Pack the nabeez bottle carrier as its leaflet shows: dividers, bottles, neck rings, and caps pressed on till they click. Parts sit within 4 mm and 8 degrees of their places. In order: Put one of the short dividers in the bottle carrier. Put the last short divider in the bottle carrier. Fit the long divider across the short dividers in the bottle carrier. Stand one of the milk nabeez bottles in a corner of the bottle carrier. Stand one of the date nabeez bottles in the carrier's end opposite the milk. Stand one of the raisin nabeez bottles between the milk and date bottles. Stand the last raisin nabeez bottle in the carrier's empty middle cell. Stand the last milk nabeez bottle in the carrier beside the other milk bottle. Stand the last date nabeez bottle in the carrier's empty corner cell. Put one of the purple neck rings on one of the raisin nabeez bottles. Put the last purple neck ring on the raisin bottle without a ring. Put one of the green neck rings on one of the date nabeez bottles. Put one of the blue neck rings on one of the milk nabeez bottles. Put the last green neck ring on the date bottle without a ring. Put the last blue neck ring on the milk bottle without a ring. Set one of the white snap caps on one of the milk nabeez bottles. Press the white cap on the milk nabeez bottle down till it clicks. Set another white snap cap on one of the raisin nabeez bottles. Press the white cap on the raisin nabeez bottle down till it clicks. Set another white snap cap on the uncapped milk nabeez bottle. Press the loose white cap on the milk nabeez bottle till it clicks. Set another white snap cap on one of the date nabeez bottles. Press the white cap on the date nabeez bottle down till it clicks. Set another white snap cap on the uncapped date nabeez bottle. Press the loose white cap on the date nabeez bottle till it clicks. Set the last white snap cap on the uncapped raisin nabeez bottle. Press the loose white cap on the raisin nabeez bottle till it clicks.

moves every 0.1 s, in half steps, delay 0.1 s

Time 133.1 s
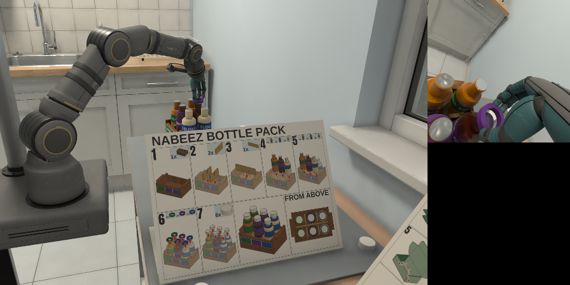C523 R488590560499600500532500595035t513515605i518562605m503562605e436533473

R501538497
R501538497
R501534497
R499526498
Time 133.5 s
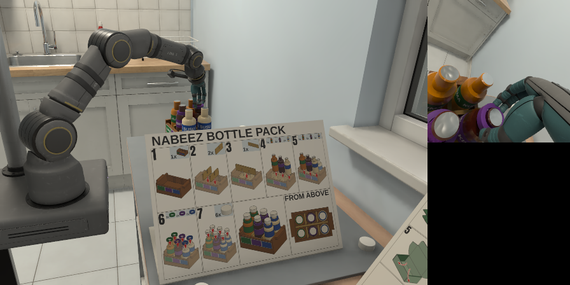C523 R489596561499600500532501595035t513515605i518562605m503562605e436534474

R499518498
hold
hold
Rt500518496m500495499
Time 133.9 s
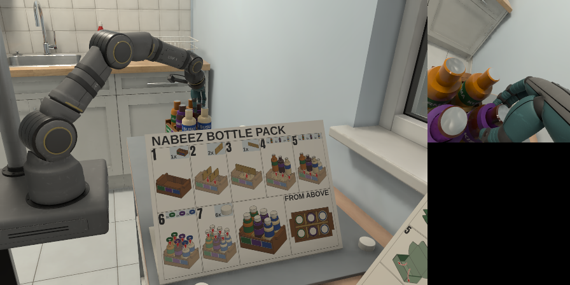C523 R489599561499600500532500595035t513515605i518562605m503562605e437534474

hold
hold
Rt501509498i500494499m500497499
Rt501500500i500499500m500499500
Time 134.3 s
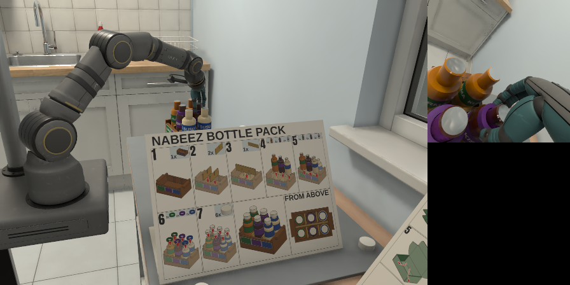C523 R488599560499600500532500595035t512515604i518562605m503562605e437534474

Rt501499500i500501500m500501500
Rt501499500i500502500m500502500
Rt500499500i500503500m500503500
Rt500498500i500503500m500503500
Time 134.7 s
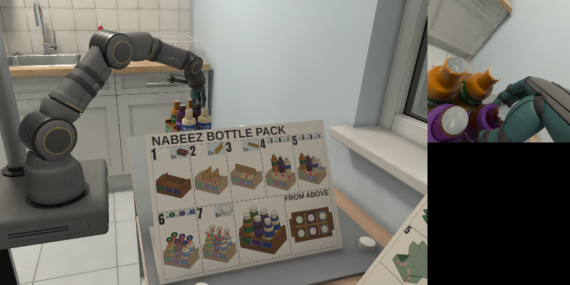C523 R488599560499600500532501595039t513512604i518564605m503564605e437534474

Rt500492500i500509500m500509500
Rt500491500i500510500m500511500
hold
Ri500504500
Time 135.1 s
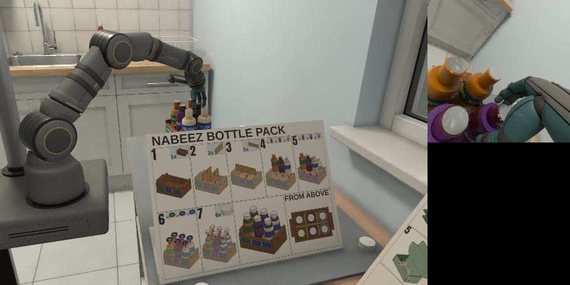C523 R488600560499600500532501595055t512505605i518573605m503573605e437534474

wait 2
R501486497
R503462495
R510438480500504500500
R523420454500512500500
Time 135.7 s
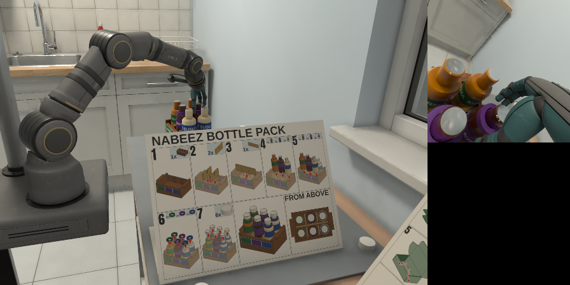C523 R489598560499600500532501595060t512503604i518575605m503576605e437534474

R533426434500518500500
R537448422500522500500
R542480410500524500500
R550506397500528500500
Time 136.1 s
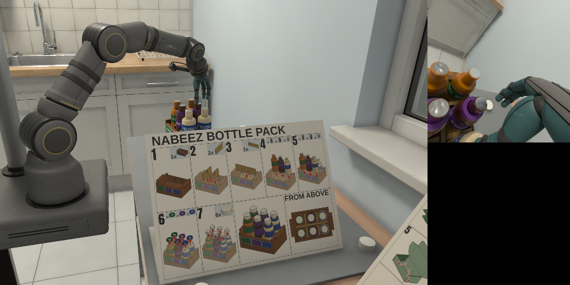C523 R492587553499600500539500592060t512503604i518575605m503576605e434529469

R559530379500532500500
R564552369500534500500
R565568365500536500500
R565580367500536500500
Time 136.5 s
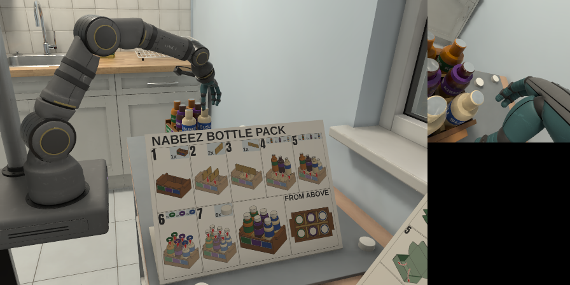C523 R501590536499600500553500585060t512503604i518575605m503576605e432524461

R563586367500536500500
R564588369499536498500
R563590367497534499500
R562590370497534499500
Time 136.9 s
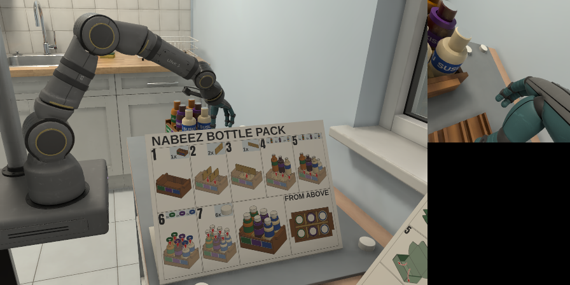C523 R511603515499600501569500573060t512503604i518575605m503576605e434523456

R561590372498534501500
R559588379500532500500
R548582398500528500500
R535570427500520500500
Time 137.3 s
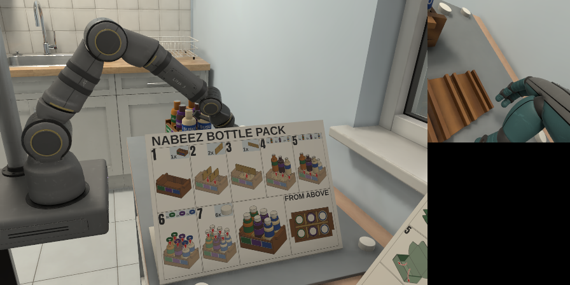C523 R520617495500600500581500559060t512503604i518575605m503576605e441526451

R520552458
R508530480
hold
hold
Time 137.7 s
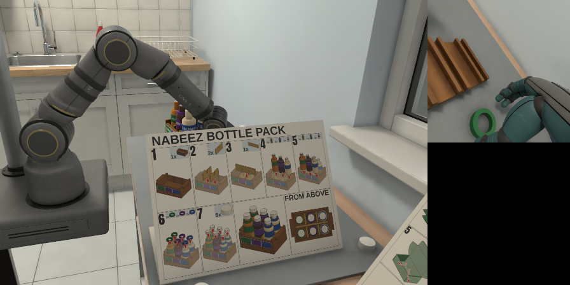C523 R524626486500600500585500552060t512503604i518575605m503576605e447530448

hold
R502508499499502498500t500503500i500496500m500497500
R500518500t500506500i500494500m500495500
R500524500i500494500
R500524500t500505500i500494500m500495500
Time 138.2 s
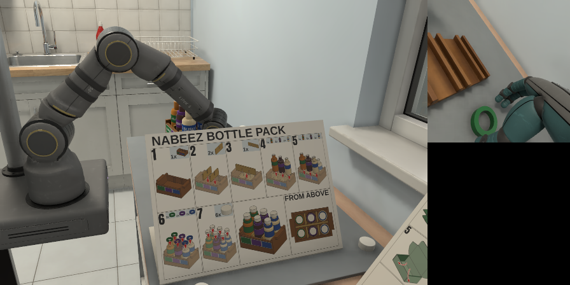C523 R525628486500600500586500551055t513505604i518572605m503574605e448531448

Rt500505500i500494500m500495500
Ri500495500m500495500
Rt500504500i500495500m500495500
Rt500504500i500495500m500495500
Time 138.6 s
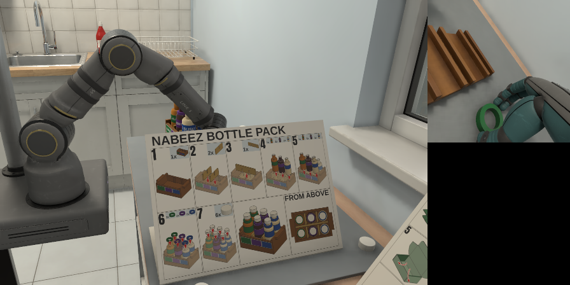C523 R525631486500600500586500551043t513511604i518565605m503568605e449532447

Rt500504500m500495500
R499500498t500499500i500501500m500495500
Rm500495500
Rt500501500i500499500m501500500
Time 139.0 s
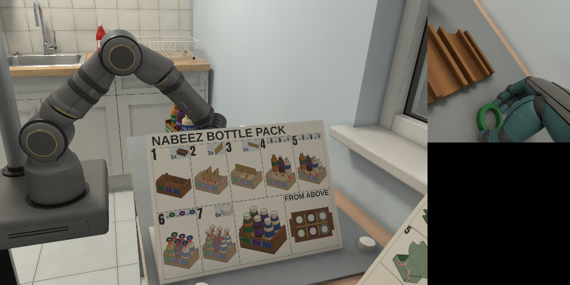C523 R525631486500600500586500551038t512512605i518563605m503562605e449532447

Rt501510499i500494499m500499499
R500496500t501518497i500490498m500497498
R494478508500498500500t501515498m500496499
R485456520500494500500t501514498i499491499m500495499
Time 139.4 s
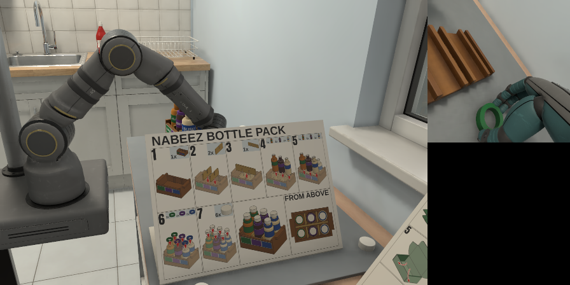C523 R524631486500600500586500551036t513514604i518562605m503562605e449532447

R467432547500488500500
R449416574500482500500i499490499
R434406598500476500500t501514498i500490498
R423402610500472500500t501515497
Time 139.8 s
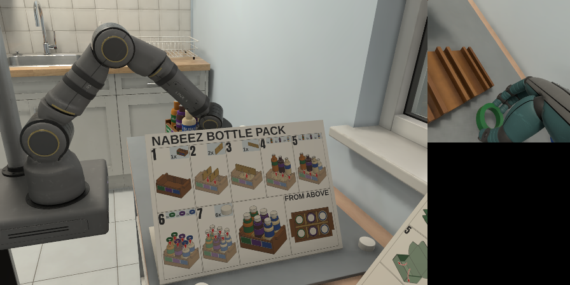C523 R521623491501600500583500555035t513514604i517562606m503561605e443528450

R418402614501470502500i500490498
R418402616501470502500t501516497
R418402616501472502500i499489498m501495499
R419404618500472500500t501517496i499488497
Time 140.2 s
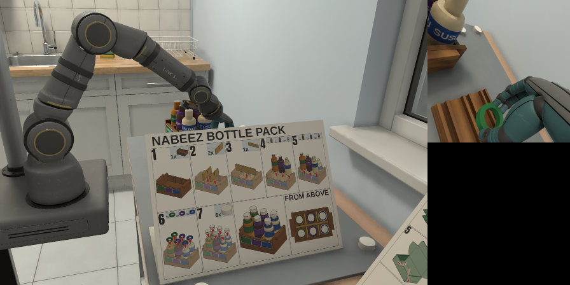C523 R508608509500600500574500567035t513514604i518562605m503561605e432522455

R417408618500470500500t501518496
R414414621500470500500m500494498
R411426625500468500500
R408442630500468500500t501519496
